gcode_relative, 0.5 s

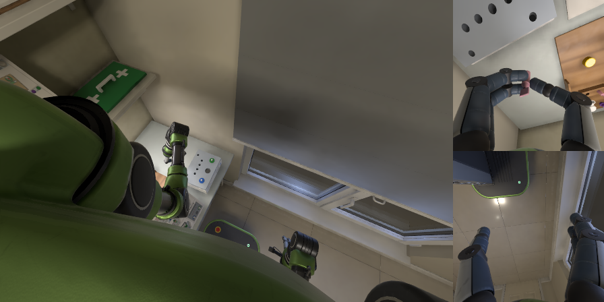R 152 -219 119, 11 0 -99, 99 0 11, 126, tips 0 -75 146, 12 74 147, -12 74 147. L 353 460 146, 0 2 -100, -87 49 1, 1, tips 0 10 129, 12 -9 131, -12 -9 131. Base. Head 25 62. Camera 89 28 1040, 43 20 -88, 42 -91 0

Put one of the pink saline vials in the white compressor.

T1 G91 G1 X0.0 Y-0.6 Z-0.2
T2 G91 G1 X50.8 Y-76.6 Z-10.4 A0.7 B-4.0 C-1.5 S0.0
